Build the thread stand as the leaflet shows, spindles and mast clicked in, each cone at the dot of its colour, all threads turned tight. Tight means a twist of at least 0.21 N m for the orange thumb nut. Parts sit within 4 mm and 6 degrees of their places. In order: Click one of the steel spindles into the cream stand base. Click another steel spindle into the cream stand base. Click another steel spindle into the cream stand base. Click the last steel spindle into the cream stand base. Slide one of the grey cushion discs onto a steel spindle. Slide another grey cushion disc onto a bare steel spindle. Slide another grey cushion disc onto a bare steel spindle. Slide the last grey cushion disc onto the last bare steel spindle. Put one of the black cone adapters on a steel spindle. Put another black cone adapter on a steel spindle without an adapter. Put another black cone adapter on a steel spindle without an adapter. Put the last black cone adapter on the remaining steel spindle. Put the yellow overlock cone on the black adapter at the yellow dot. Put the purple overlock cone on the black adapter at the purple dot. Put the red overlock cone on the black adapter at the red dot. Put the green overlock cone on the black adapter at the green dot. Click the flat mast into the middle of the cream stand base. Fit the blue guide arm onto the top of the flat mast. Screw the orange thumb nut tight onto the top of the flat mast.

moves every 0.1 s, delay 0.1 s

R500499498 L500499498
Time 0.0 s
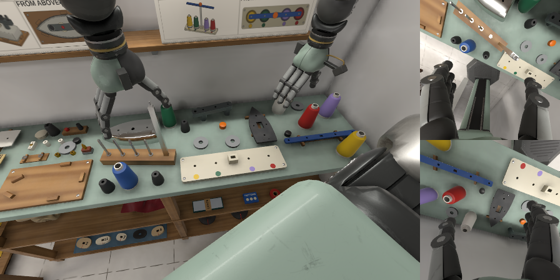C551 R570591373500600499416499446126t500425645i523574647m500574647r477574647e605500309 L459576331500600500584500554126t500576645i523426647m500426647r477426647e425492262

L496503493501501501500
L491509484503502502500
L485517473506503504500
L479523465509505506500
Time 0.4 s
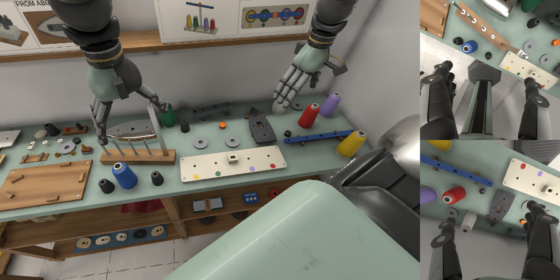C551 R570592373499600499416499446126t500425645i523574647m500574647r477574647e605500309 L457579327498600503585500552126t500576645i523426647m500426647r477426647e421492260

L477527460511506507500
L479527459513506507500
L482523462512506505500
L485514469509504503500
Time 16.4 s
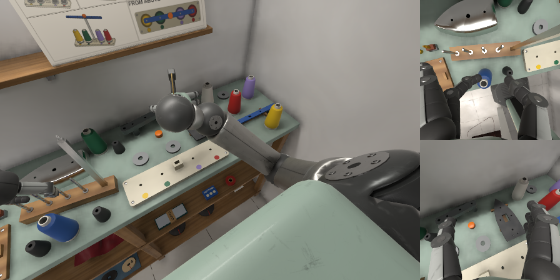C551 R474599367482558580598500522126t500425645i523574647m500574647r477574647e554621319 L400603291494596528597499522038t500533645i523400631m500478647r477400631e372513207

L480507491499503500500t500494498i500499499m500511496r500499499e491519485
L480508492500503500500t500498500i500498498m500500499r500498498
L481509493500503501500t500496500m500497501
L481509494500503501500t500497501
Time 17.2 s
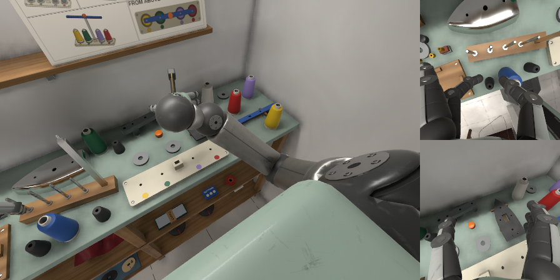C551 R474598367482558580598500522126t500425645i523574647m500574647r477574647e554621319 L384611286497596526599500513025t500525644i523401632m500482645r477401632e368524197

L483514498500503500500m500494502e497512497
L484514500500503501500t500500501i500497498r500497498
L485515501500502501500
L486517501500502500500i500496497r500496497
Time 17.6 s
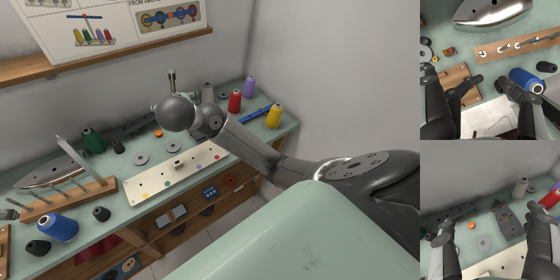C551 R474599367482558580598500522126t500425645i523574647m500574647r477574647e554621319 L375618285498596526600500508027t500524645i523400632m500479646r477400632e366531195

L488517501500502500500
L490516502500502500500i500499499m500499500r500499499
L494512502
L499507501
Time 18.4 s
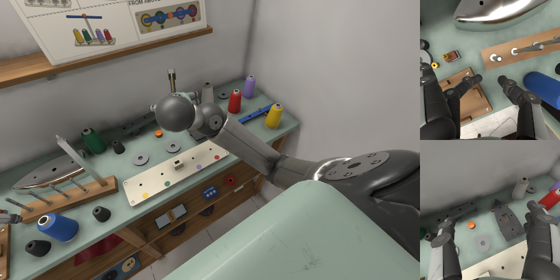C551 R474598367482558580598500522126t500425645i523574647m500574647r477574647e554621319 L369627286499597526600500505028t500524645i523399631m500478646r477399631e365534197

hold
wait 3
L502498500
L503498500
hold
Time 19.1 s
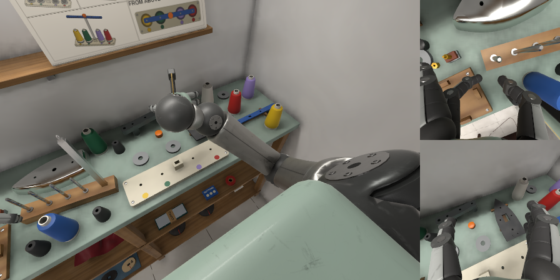C551 R474598367482558580598500522126t500425645i523574647m500574647r477574647e554621319 L370627286499596526600500505028t500524645i523399631m500478646r477399631e365534197

hold
hold
L502502506t500496500i500498498m500503500r500498498
L503506512t500497499m500504499
R501500500 L503508515t500491497i500501500m500513496r500501500
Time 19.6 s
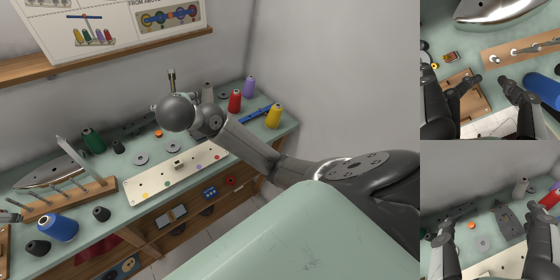C551 R474598367482558580598500522126t500425645i523574647m500574647r477574647e554621319 L370627287499596526600500505027t500523645i523399631m500478646r477399631e365533198

L502508516t500498500i500498498m500501500r500498498
L502508514t500496499m500504499
L502507512t500502501i500497498m500496502r500497498
L501505507
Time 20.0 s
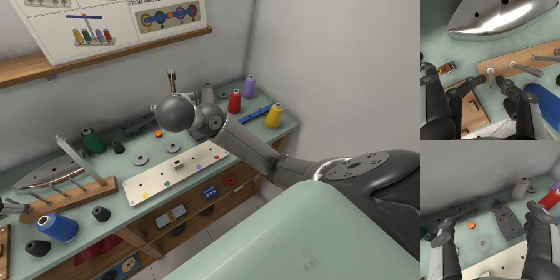C551 R474599367482558580598500522126t500425645i523574647m500574647r477574647e554621319 L371631294499597526600499505016t500518644i523402633m500485645r477401633e365534206

L501502503i500496496r500496497
Li500497497m500498501
hold
hold
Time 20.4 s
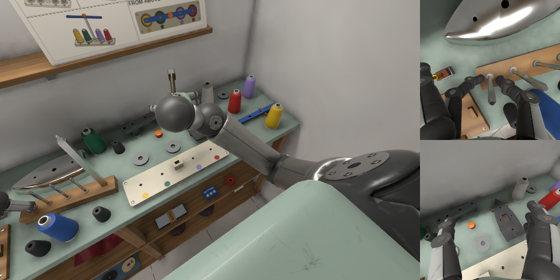C551 R474599367482558580598500522126t500425645i523574647m500574647r477574647e554621319 L371633296499597526600500505019t500520645i523398630m500482646r477398630e365534208

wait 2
L500500499t500497500m500504500
Lt500496500m500505500
L500500499m500505500
Lt500496501m500505500
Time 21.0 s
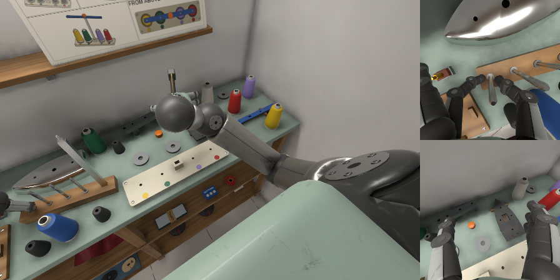C551 R474599367482558580598500522126t500425645i523574647m500574647r477574647e554621319 L370633296499596526600500505013t500517645i523397629m500486647r477399631e365534208

Lt500496501m500505500
Lt500495500m500506500
Lt500494500m500506500
Lt500499500m500503500
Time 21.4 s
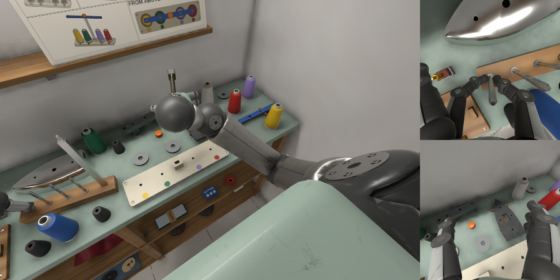C551 R474599367482558580598500522126t500425645i523574647m500574647r477574647e554621319 L370633296499597526600500505005t500513645i523397629m500490647r477399631e365534208

Lt500495498i500502501m500508496r500499499
Lt500490495i500506505m500515492r500502502
Lt500486493i500506505m500520489r500506505
Lt500487494i500506505m500519490r500508506
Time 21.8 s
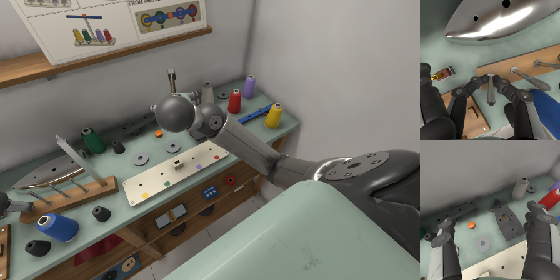C551 R474599367482558580598500522126t500425645i523574647m500574647r477574647e554621319 L370633296499597526600500505003t500512645i523401632m500492647r477400632e365534208

R503499501 Lt500487494i500506505r500508506
R511498509 Li500507505r500507505
R520497518 Li500507504r500507504
R529496527 Li500507504r500506504
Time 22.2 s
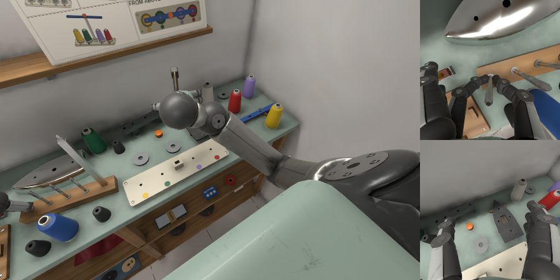C551 R477598370482558580598500522126t500425645i523574647m500574647r477574647e555621318 L370633296499597526600499505002t500512645i523408638m500492647r477409639e365534208

R535495534 Li500507504m500520490r500505503
R537495536500499501500 Li500507504r500505503
R538494537 Li500507503r500503501
R537494536e480512482 Li500506503r500502501
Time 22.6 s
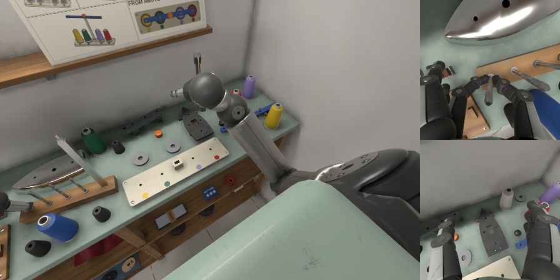C551 R492597384481558579597500523126t500425645i523574647m500574647r477574647e559626310 L370633296499597526600500505002t500512645i523417642m500492647r477416643e365534208

R538493537e472508487 Li500504502r500502501
R538494538e468503493 Lr500503501
R537494537e468498501
R532495530
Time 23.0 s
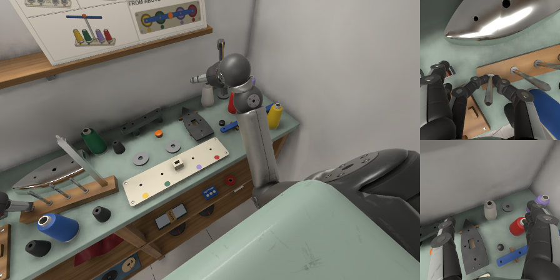C551 R508595401481558579597500523126t500425645i523574647m500574647r477574647e545630303 L370633296499596526600500505002t500512645i523422645m500492647r477420644e365534208

R525496523 Lr500502501
R515497514
R508498507
hold
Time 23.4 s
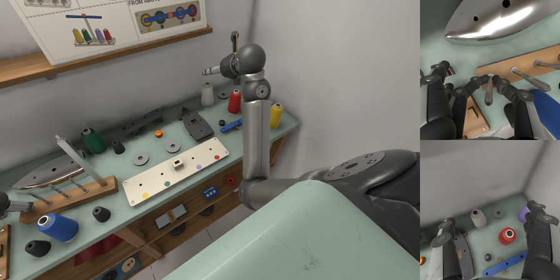C551 R517594409482558579597500522126t500425645i523574647m500574647r477574647e535628305 L370633296499597526600500505002t500512645i523422645m500492647r477422645e365534208

hold
hold
hold
hold
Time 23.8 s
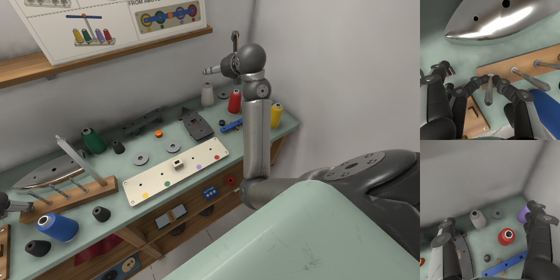C551 R517594410482558580598500522126t500425645i523574647m500574647r477574647e536628305 L370633296499597526600500505002t500512645i523422645m500492647r477422645e365534208

hold
hold
R502499500
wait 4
Le499505501
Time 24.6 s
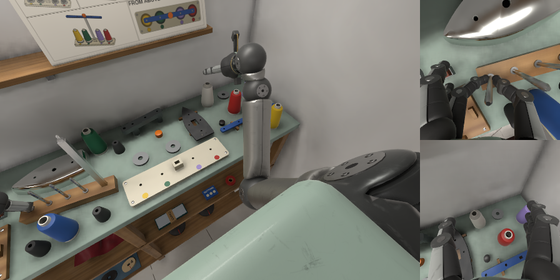C551 R517594410482558580598500522126t500425645i523574647m500574647r477574647e536628305 L370633296499597526600500505002t500512645i523422645m500492647r477422645e365534208

Le498510499
L500498499
L500492499e500503501
L501484500
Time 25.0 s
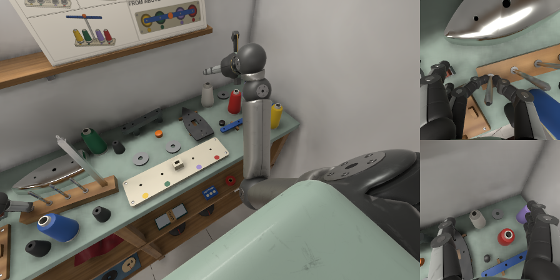C551 R518594410482558580598500522126t500425645i523574647m500574647r477574647e536628305 L370633296499597526600500505002t500512645i523422645m500492647r477422645e364537207

L502479499
L503474498500501500500
L508466495499501500500
L514459491
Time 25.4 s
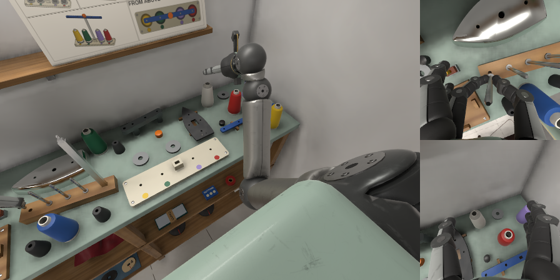C551 R518594410482558580598500522126t500425645i523574647m500574647r477574647e536628305 L371623295499597526600500504002t500512645i523422645m500492647r477422645e365535205

L524456488498501499500
L532458485497501498500
L540464484497501497500e505482498
L545470486497502497500e508475501
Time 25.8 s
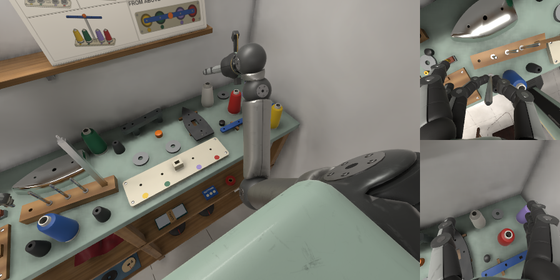C551 R517594410482558580598500522126t500425645i523574647m500574647r477574647e536628305 L382606290501597524600498503002t500512645i523422645m500492647r477422645e366529202

L549476490496502497500e509473510
L552482494496501496500e508479517
L555489502496501496500e507483527
L555495509496502496500e509484536
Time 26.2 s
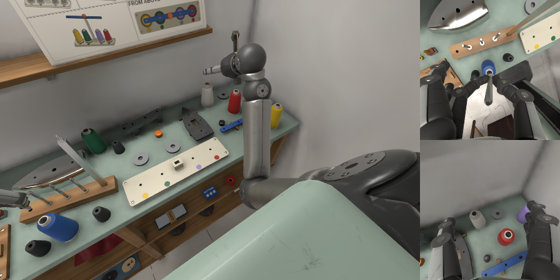C551 R517594410482558580598500522126t500425645i523574647m500574647r477574647e536628305 L403596287506598519600493502002t500512645i523422645m500492647r477422645e369519204

L554501515497502497500e512486543
L551505520498502497500e514490547
L549508524
L547510527499501498500
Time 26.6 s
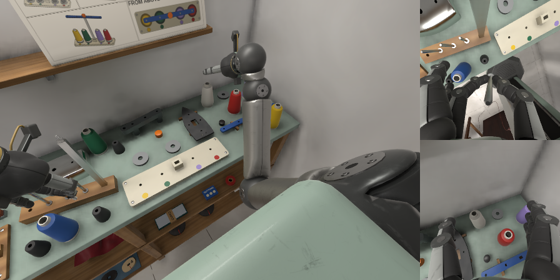C551 R517594410482558580598500522126t500425645i523574647m500574647r477574647e536628305 L426598294510598514599490499002t500512645i523422645m500492647r477422645e374513221

L545511528500502499500
L544512530
L544514531502502500500e530502548
L543514531502502501500
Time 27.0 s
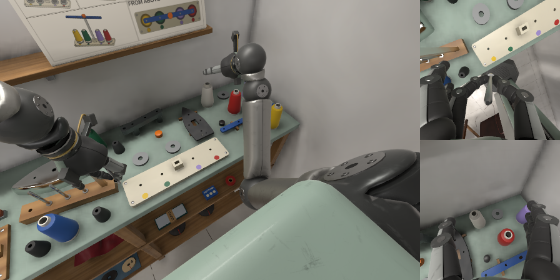C551 R517594410482558580598500522126t500425645i523574647m500574647r477574647e536628305 L445603307512598514599489497002t500512645i523422645m500492647r477422645e384512244

L542514532503501502500
L542514532504501502500
L542514532504502502500
L540514532504502502500
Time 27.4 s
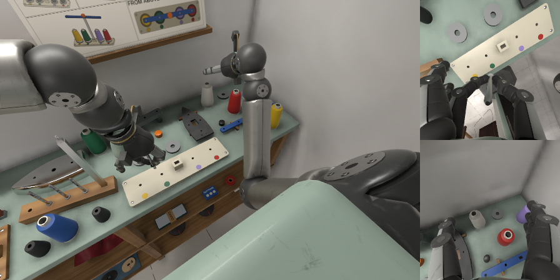C551 R517594410482558580598500522126t500425645i523574647m500574647r477574647e536628305 L464610321509598517599492494002t500512645i523422645m500492647r477422645e399514263

L540515532504501503500
L540516533505501503500
L539516533504501502500
L538517532504501502500
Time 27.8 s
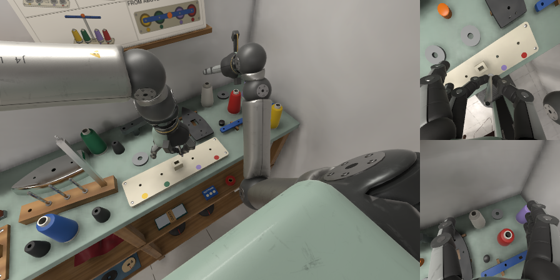C551 R517594410482558580598500522126t500425645i523574647m500574647r477574647e535628305 L481617336506597522600496492002t500512645i523422645m500492647r477422645e419519277

L537517531503501502500
L534517529503501501500
L524514521502501501500
L514510512e516525508
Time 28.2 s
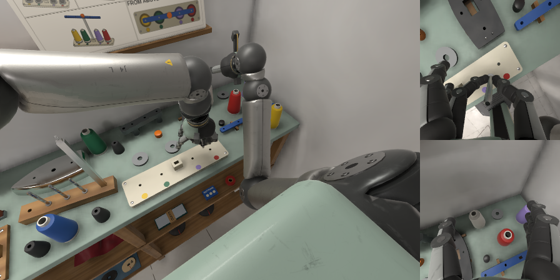C551 R517594410482558580598500522126t500425645i523574647m500574647r477574647e535628305 L497625349504597524600499490002t500512645i523422645m500492647r477422645e439526285

L511507510502500500500e502546509
L507507506e497556508
L502507502500500500500e498546504
L499504500e500528502
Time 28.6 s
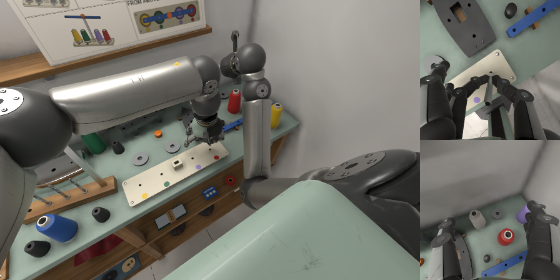C551 R517594410482558580598500522126t500425645i523574647m500574647r477574647e535628305 L501629353504597525600499490002t500512645i523422645m500492647r477422645e443543289

Le501513501
hold
hold
hold
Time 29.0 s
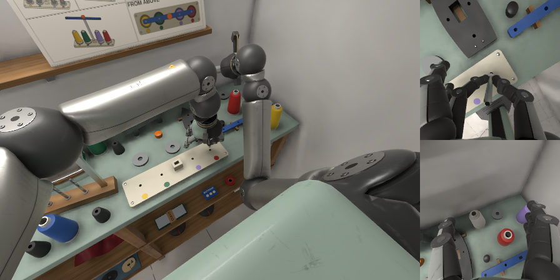C551 R517594410482558580598500522126t500425645i523574647m500574647r477574647e535628305 L501630353504597525600499490002t500512645i523422645m500492647r477422645e443551289

hold
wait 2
L499498497
hold
hold
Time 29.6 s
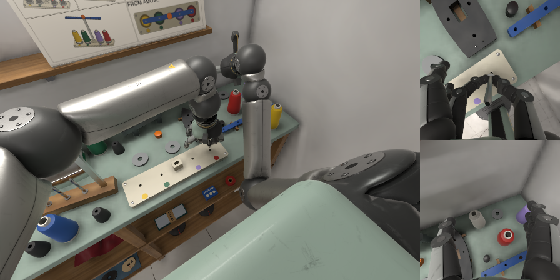C551 R517594410482558580598500522126t500425645i523574647m500574647r477574647e535628304 L501630353504597525599499490002t500512645i523422645m500492647r477422645e442551289

hold
L500500499500500501500
L500500498e504507500
hold
hold
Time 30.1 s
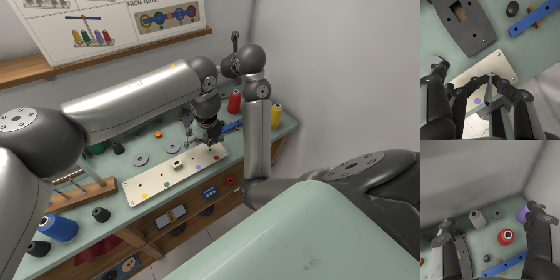C551 R517595410482558580598500522126t500425645i523574647m500574647r477574647e535628304 L501630353503597525600500490002t500512645i523422645m500492647r477422645e443552289

hold
Lt500485494m500524487
L501501498t500478489i500499500m500534478r500499499
L501503498t500477487m500535476
L500504498t500477487i500501500m500536475
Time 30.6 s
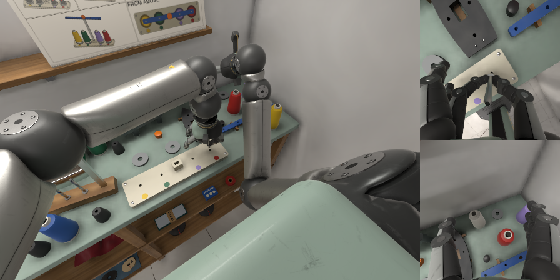C551 R517595410482558580598500522126t500425645i523574647m500574647r477574647e536628304 L501630353503597525600500490001t500511645i523421645m500492646r477422645e443553289

L500504498r500501500
L500505498
L499505498
L499504498
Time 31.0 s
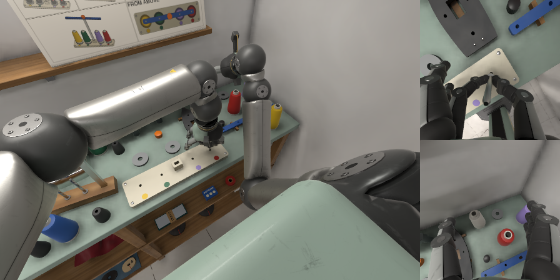C551 R517595410482558580598500522126t500425645i523574647m500574647r477574647e536628304 L501633353503597525600500490001t500511644i523423645m500492646r477422645e443554289

L499504498e501507500
L500504498e502509500
L499504499
L499506499
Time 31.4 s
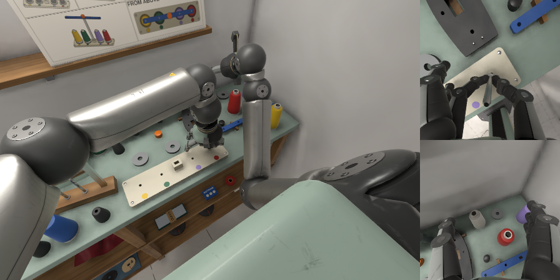C551 R517594410482558580598500522126t500425645i523574647m500574647r477574647e535628305 L501634353503597525600500490001t500511644i523423645m500492646r477423645e443556289

L499508499
L499510499
L499512499m500535477e501511499
L500500500500500500500e501500500
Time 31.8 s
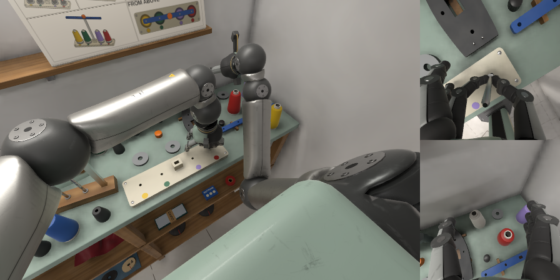C551 R517594410482558580598500522126t500425645i523574647m500574647r477574647e535628305 L501635353503596526600500490001t500510644i523423645m500492646r477423645e443557290

hold
L500501500
hold
hold
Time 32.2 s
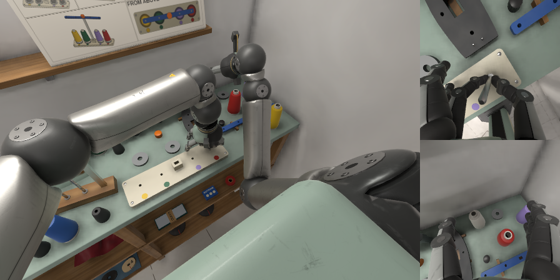C551 R517595410482558580598500522126t500425645i523574647m500574647r477574647e535628305 L501635353503597526600500490001t500510644i523423645m500491646r477423645e443556289

hold
L499496499
L499495499e500494500
Le500493500
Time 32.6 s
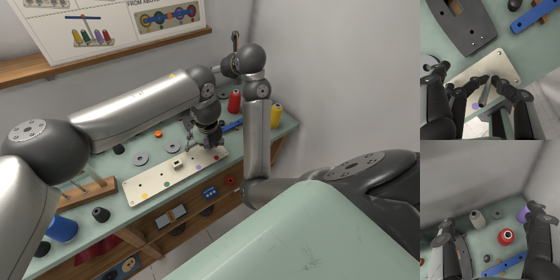C551 R517594410482558580598500522126t500425645i523574647m500574647r477574647e535628305 L501634353503597526600500490001t500510644i523423645m500491646r477423645e443556289

L500498498
hold
hold
hold
